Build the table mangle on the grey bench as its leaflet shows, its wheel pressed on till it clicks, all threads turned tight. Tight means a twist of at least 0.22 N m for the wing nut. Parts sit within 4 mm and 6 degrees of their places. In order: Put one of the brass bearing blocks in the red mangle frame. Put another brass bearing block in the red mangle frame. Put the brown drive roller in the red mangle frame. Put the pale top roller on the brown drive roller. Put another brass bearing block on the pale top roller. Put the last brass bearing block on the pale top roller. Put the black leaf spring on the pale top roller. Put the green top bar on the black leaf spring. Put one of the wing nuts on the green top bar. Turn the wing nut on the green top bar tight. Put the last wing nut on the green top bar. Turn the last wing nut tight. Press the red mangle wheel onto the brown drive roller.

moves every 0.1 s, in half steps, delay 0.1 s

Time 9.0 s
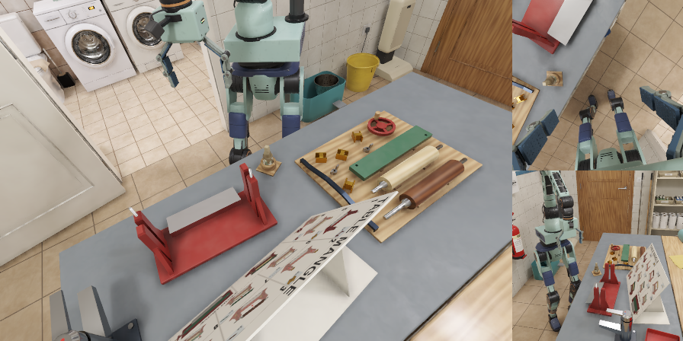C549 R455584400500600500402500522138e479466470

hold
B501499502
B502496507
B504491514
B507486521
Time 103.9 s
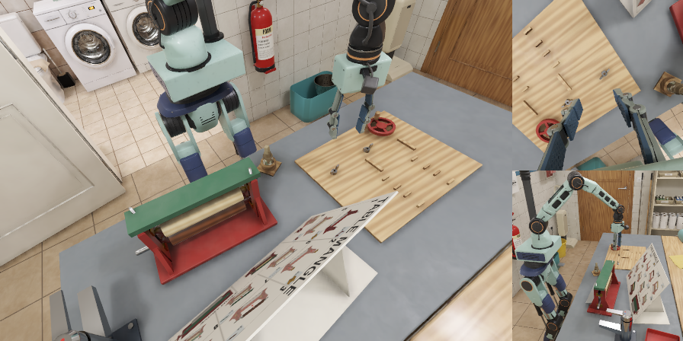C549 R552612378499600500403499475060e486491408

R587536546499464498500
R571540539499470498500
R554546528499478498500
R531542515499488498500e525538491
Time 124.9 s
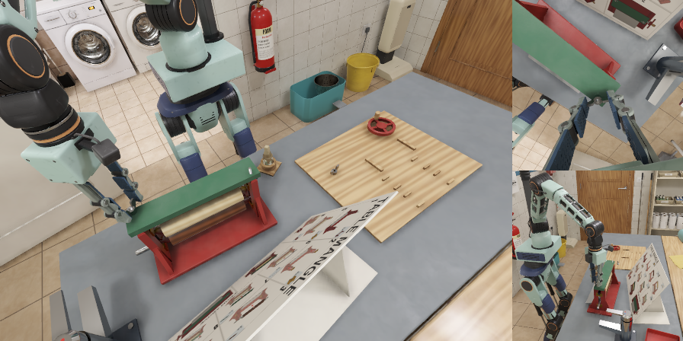C549 R426596319500600500468500405036e419484395

R500500500500590500500
R500500500500590500500
R500500500500590500500
R501500502500590500500e518498499
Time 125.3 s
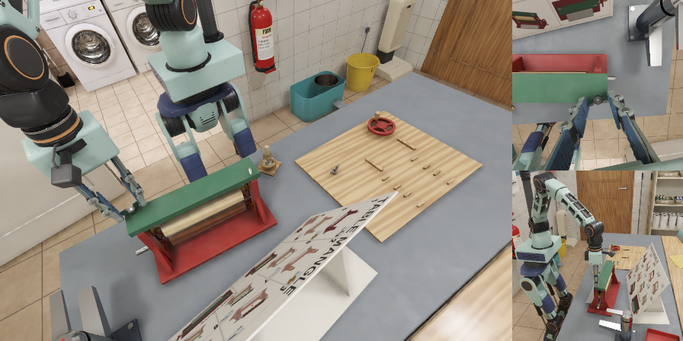C549 R426596318500600500415500447036e425482395

R503500501500592500500
R503500501500590500500
R503500501500584500500
R503500501500554500500
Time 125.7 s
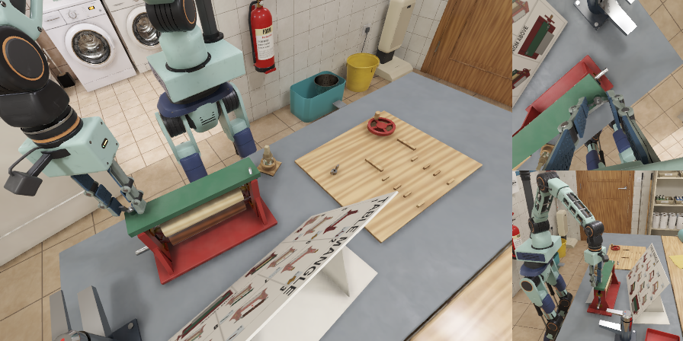C549 R425596318500600500401500512037e429482395

hold
hold
hold
R504498503502502499513
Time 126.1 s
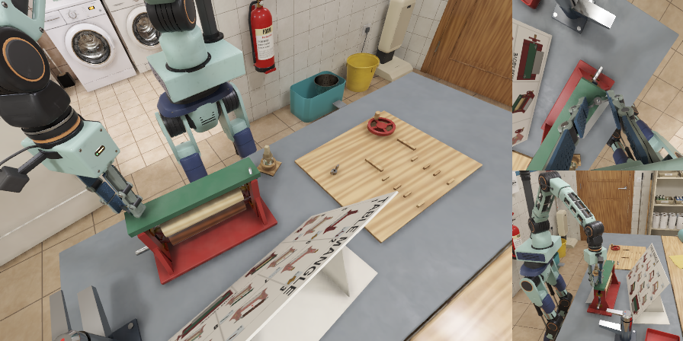C549 R425596318500600499404500527036e430482395

hold
hold
hold
hold
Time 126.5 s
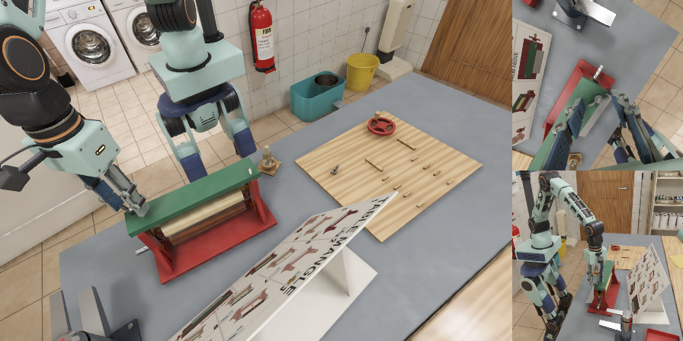C549 R426596319500600500404500528049e430482395

hold
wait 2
R503476501
R511454503500498500510
R542454518500488500500
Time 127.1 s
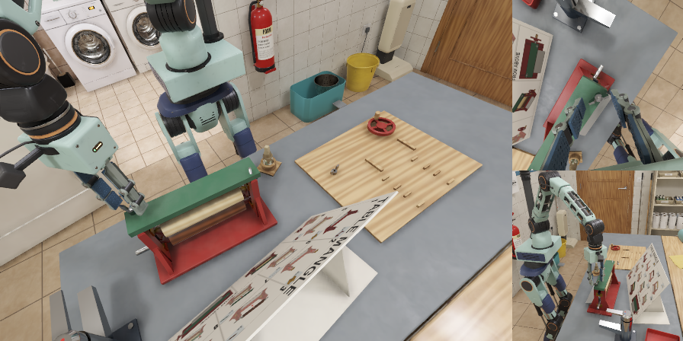C549 R427591319500600500404500528050e430480397

R577470533500480500500
R594480540501476502500
R595484542501474502500
R596488543500474500500
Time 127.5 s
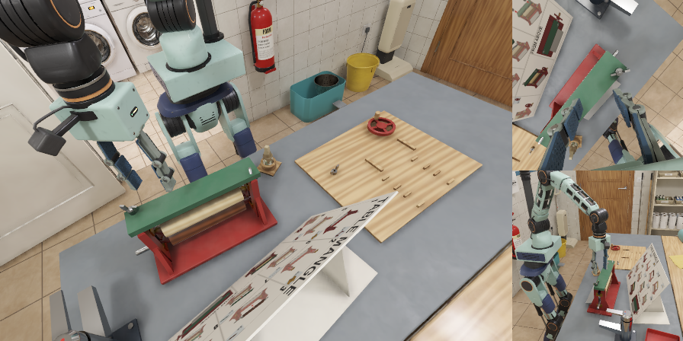C549 R445585327499600500401499510059e437475405

R596490543500476500500
R598494542502476499500
R597496541502474499500
R595500542502474499500
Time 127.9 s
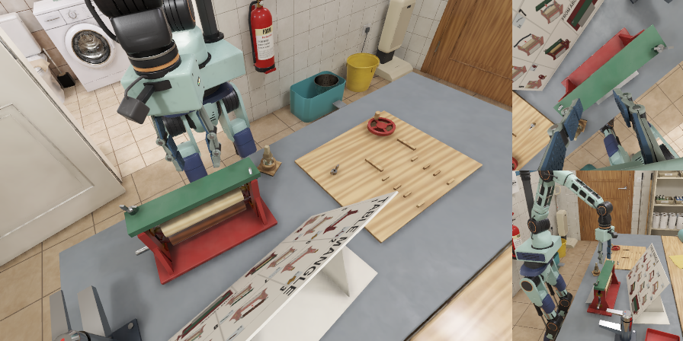C549 R467584336499600500400499491059e443472410

R595502542501476497500
R597506541499476498500
R595508542500474500500e521502498
R595516542502474499500
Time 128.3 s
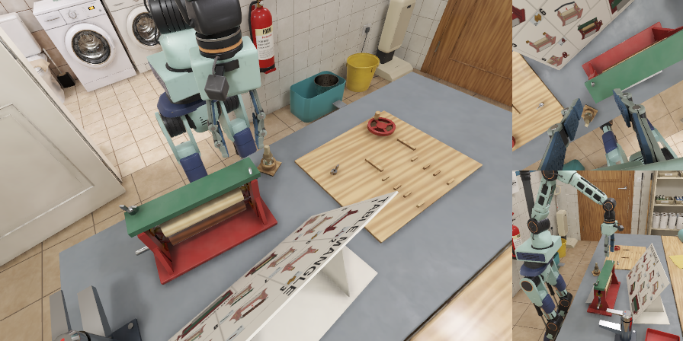C549 R488585345499600500404499472059e448472411

R592524539502476499500
R590534540500476500500
R590540540499478498500
R585550536499480498500
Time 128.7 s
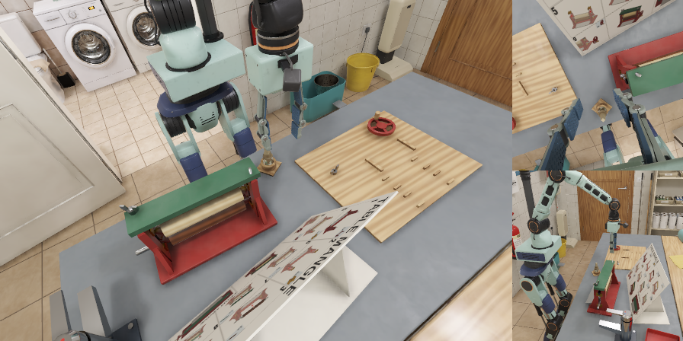C549 R508592354499600500411499455059e456476408

R580558534499480498500
R578562535502480499500
R577562533502480499500
R576564531499480498500
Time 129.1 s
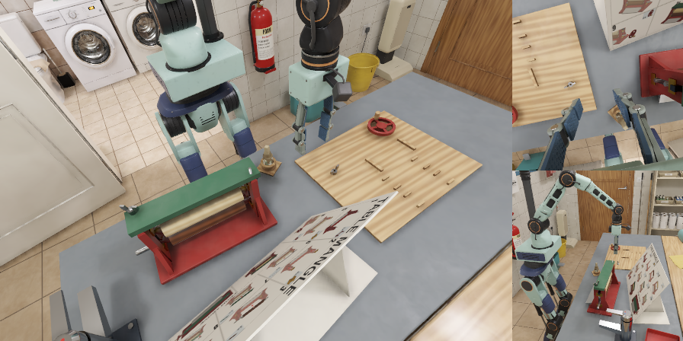C549 R526605362499600501419500442059e468484402

R572566532499480498500
R561566528499484498500
R547566520499488498500
R526556511499492498500
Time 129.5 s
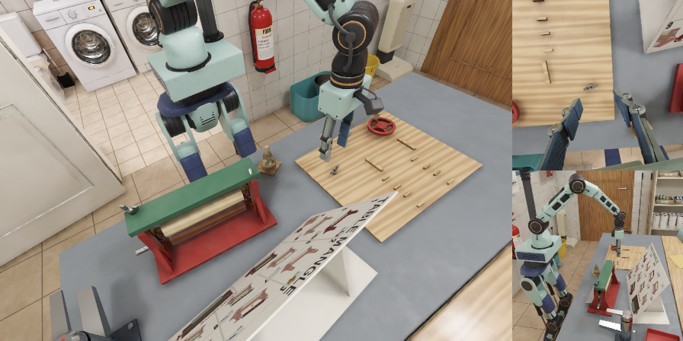C549 R539620368499600500427499432059e480494398

R511540503
R503518501
hold
R498500501
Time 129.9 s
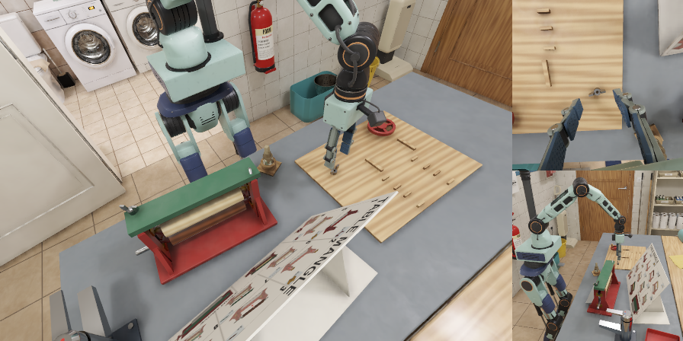C549 R541626368500600500428500431059e483497397

hold
R500502500500500500492
R500516500
R500530500
